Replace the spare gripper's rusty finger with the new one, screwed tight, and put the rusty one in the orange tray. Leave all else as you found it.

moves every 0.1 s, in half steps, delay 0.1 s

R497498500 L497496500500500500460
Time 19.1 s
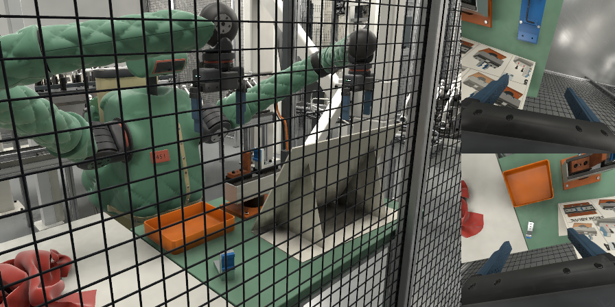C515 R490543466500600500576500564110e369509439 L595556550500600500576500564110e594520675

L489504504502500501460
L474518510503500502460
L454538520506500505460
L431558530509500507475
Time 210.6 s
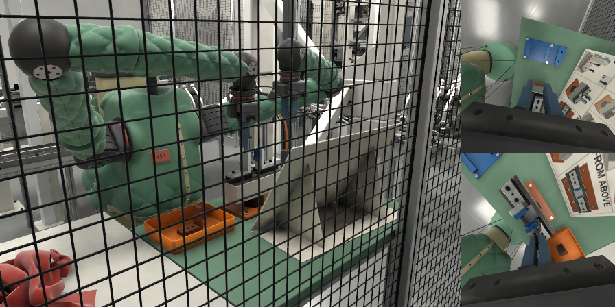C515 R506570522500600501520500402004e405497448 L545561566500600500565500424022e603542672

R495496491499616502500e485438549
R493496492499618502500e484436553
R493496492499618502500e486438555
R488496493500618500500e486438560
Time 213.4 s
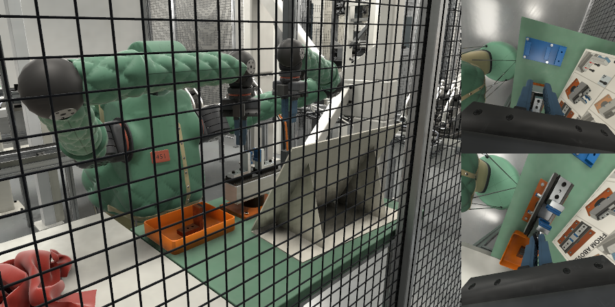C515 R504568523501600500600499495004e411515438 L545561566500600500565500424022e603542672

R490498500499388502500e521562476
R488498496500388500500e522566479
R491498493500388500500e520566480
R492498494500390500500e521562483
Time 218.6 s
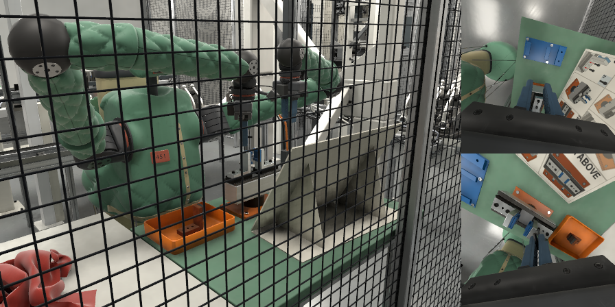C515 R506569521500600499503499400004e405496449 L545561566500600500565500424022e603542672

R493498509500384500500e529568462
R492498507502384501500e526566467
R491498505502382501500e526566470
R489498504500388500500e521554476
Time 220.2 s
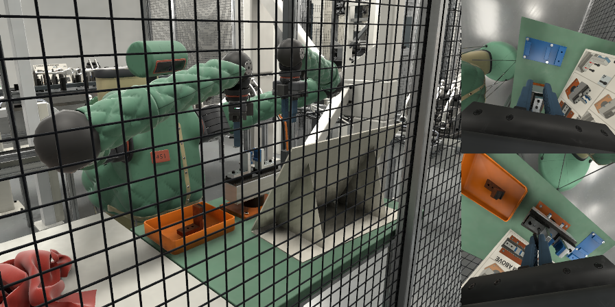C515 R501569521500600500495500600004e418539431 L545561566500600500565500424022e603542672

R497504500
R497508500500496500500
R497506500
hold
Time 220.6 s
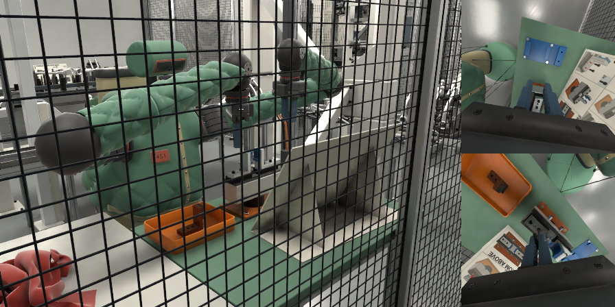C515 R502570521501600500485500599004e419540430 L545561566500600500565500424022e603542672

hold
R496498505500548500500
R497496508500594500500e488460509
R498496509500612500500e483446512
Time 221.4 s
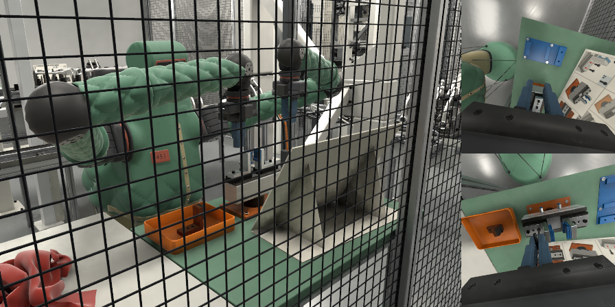C515 R502570523500600499581500559004e415526434 L545561567500600500565500424022e603542672

R506496502501616498500e487446523
R507496501500618500500
R506496499498618499500e488444526
R505496496498618499500e485442529
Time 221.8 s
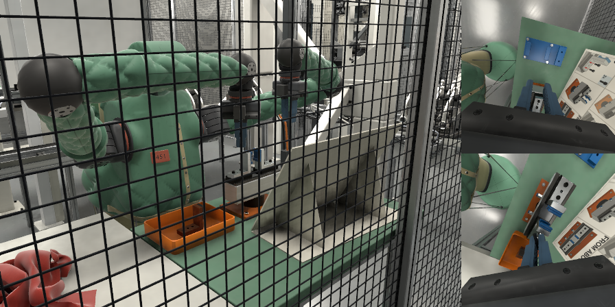C515 R504570523500600500597500475004e411514439 L545561566500600500565500424022e603542672

R505496494498616499500
R503496492498620499500e486444532
R502496491498618499500e483440535
R499496492498616499500e483440538
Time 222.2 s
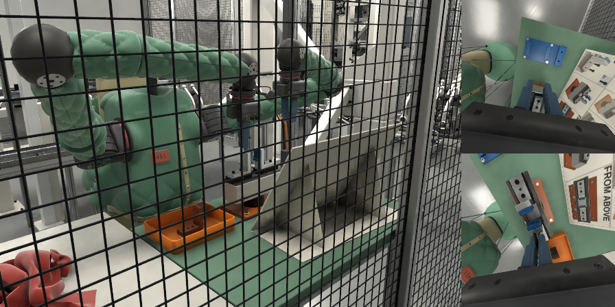C515 R506570522500600500541500409004e407501446 L545561566500600500565500424022e603542672

R496496492497616500500
R495496491499618502500e485440546
R492496491500618500500e482438552
R491496493499616502500e486440555
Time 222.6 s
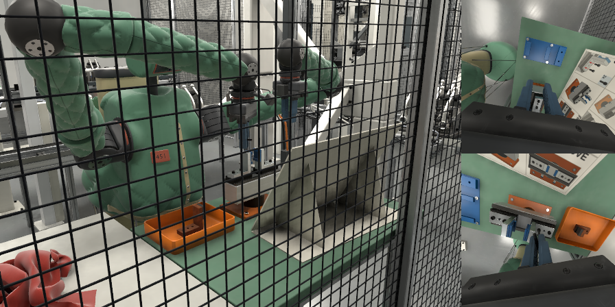C515 R506570520500600501455501411004e401487455 L545561566500600500565500424022e603542672

R489496494499618502500e489438560
R490496497499618502500e490436565
R488496499499616502500e492436572
R487496500500618500500e495434582
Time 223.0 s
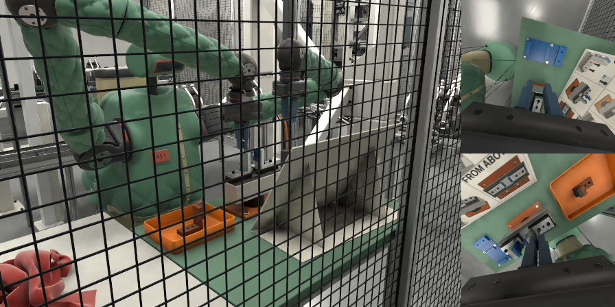C515 R504570519500600501402500478004e396473468 L545561566500600500565500424022e603542672

R487496500500616500500e497436589
R492492501499572502500e503470542
R496488499499508502500e509522472
R500490497500448500500e516556424
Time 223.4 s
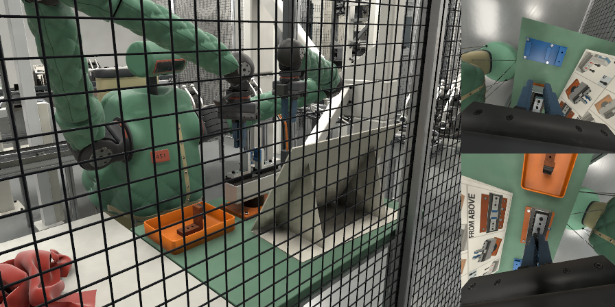C515 R503569520500600500409500541004e393461484 L545561567500600499565499424022e603542672

R504496495500408500500e523570412
R506498499500390500500
R506498505500382500500e534574423
R507498508500382500500e535570431
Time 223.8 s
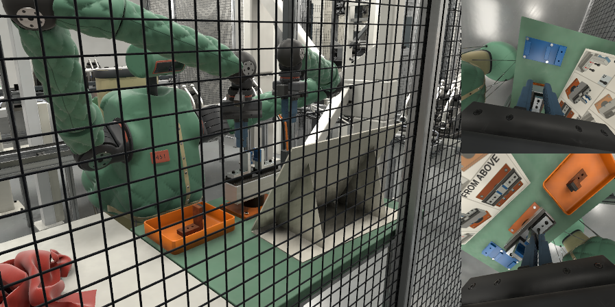C515 R504569519500600500404500473004e396474467 L545561566500600500565500424022e603542671

R504498508500384500500e535568438
R502498507500382500500e532570442
R502498507500382500500
R500498510500384500500e534568453
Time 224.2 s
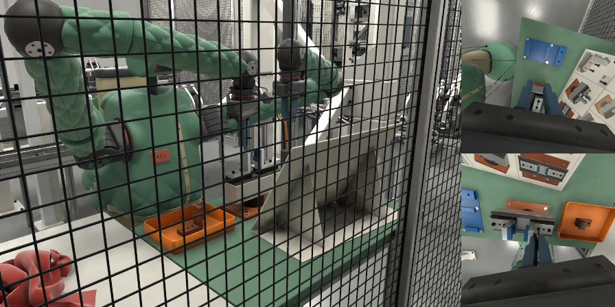C515 R506569520500600499459499409004e401488454 L545561567500600500565500424022e603542672

R497498510500382500500e530566458
R495498509500382500500e531566460
R494498508502384501500e529566462
R492498507502384501500e528566466
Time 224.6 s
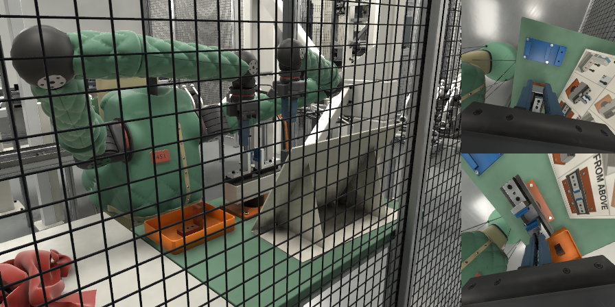C515 R506569522500600499546499411004e407501445 L545561567500600500565500424022e603542672

R491498505500382500500e527566468
R489498504500388500500e525564471
R489498504500398500500e515542481
R489498501500398500500e512540484
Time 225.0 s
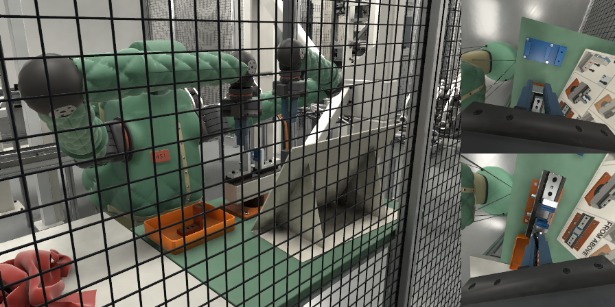C515 R504569523500600500597500476004e411514439 L545561566500600500565500424022e603542672

R489496501500392500500e515548481
R488498499500388500500e519560479
R491498495500388500500e522564479
R492500494500388500500e523568480
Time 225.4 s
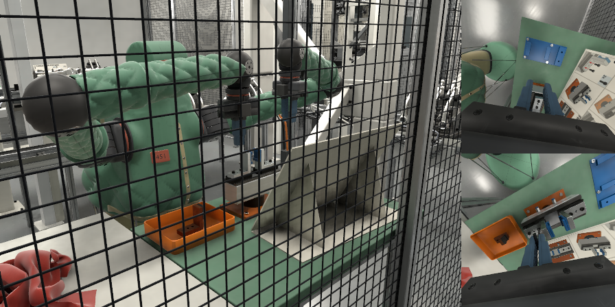C515 R502569523501600500584499555004e413523435 L545561567500600500565500424022e603542672

R492498494499388502500e523564483
R494498495499392502500e522562484
R495498494500410500500e516548489
R496498495500434500500
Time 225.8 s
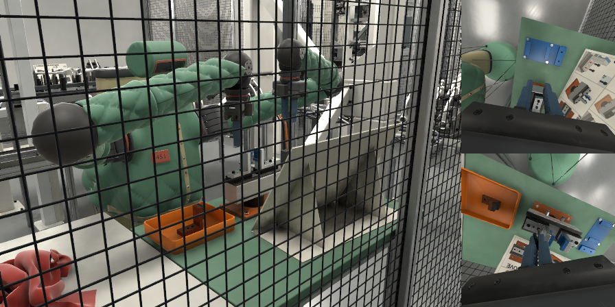C515 R502569522500600500518500598004e417536431 L545561566500600500565500424022e603542672

R494498498498452499500
R496500499498468499500
R498504499500486500500
R497508500
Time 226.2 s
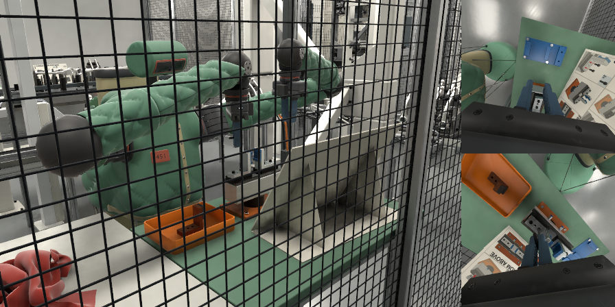C515 R501569521501600500486500599004e419541430 L545561566500600500565500424022e603542672

R497506500
R497500500500500500500
hold
hold
R496498505500542500500
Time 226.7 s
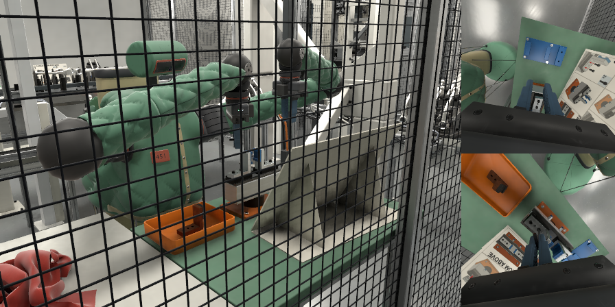C515 R502570521500600500486500599004e419543430 L545561566500600500565500424022e603542672

R497496508500584500500e487460507
R498496509500600500500e484450511
R499498507500602500500e487456510
R502498507500600500500
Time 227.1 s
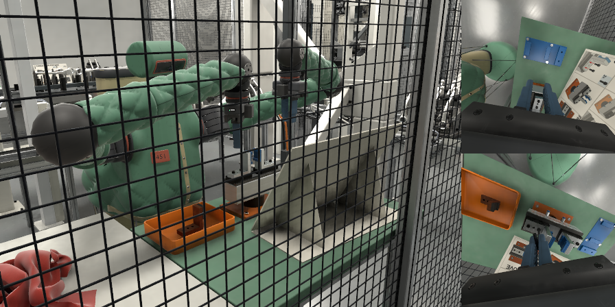C515 R502570522501600500535500594004e417535432 L545561566500600500565500424022e603542672

R501498506501600498500e490460513
R502500504501598498500
R503500502501598498500e489456517
R506500502500600500500
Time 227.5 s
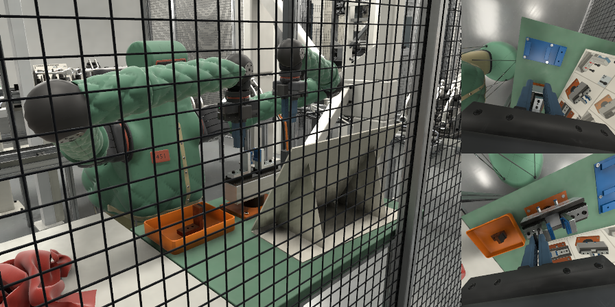C515 R503570523501600500590500544004e414525435 L545561566500600500565500424022e603542672

R506500499500600500500e493456519
R507500498500600500500
R505498496500596500500e490456520
R501498498498560499500
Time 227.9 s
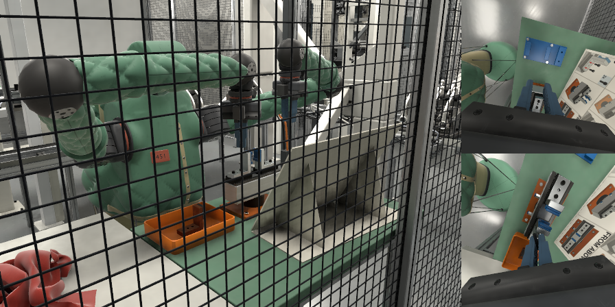C515 R504570523500600500596500471004e411514439 L545561567500600500565500424022e603542672

hold
hold
hold
R500498497500530500500
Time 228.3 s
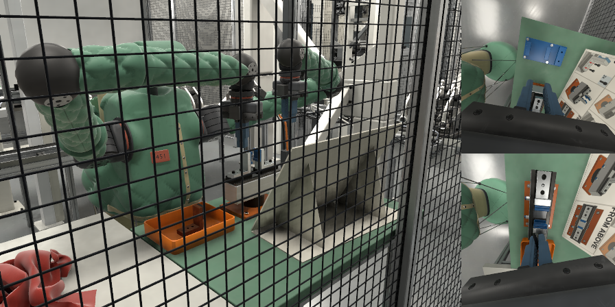C515 R505570523500600500585500448004e410509441 L545561566500600500565500424022e603542672

R501498496500558500500
R500498497498566499500e495470516
R500500497497562500500
R500500497499542502500
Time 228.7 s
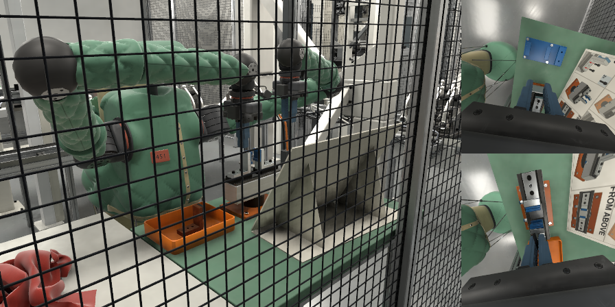C515 R505570523501600500565500424004e408505443 L545561566500600500565500424022e603542672

hold
hold
R496498499500484500500
R494498501500466500500e510520490
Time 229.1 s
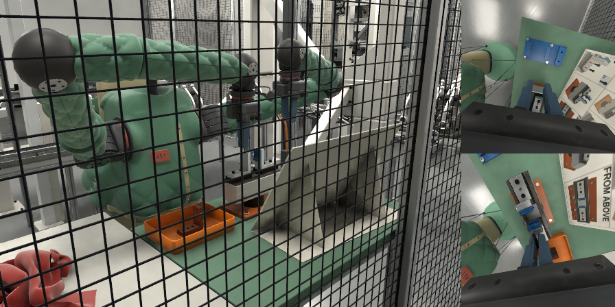C515 R506570522500600499551499414005e408503444 L545561566500600500565500424022e603542672

R496492502500472500500
R496486502
R496486502
hold
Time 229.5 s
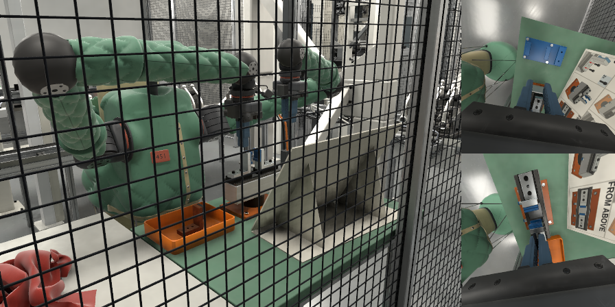C515 R505569523500600500565500424004e408505443 L545561566500600500565500424022e603542672

hold
hold
R498484499 L494494498499518502503
R497468500 L489488494497540500500
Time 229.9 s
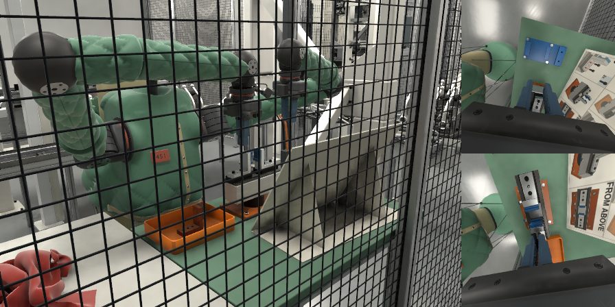C515 R505568523500600499565499424004e408504444 L545561566500600500563500423022e603542672

R496446502 L483482492493566499500
R499426502503502500500e491480511 L480476490490588500500e505506486
R504422508515516497500e485486506 L479476488488598499500e503506487
R514426518528530494500 L476474489488604496500e506508482
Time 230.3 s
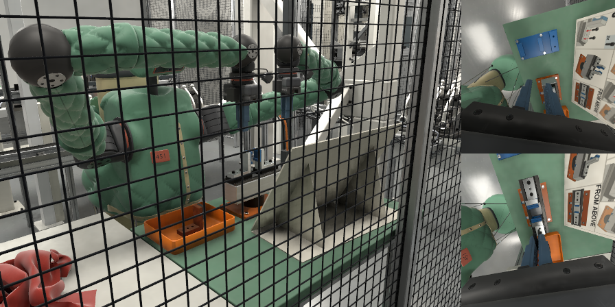C515 R506556523501600502563501423004e406501445 L542558564498600494513494401025e604542670

R526460532539542492500 L477474487489602494500e509510479
R537492544549550492500 L478476486488600493500e509512479
R545506547555554497500 L479476488486600492500e507514481
R546506551557554501500 L477474490486602489500e508516476
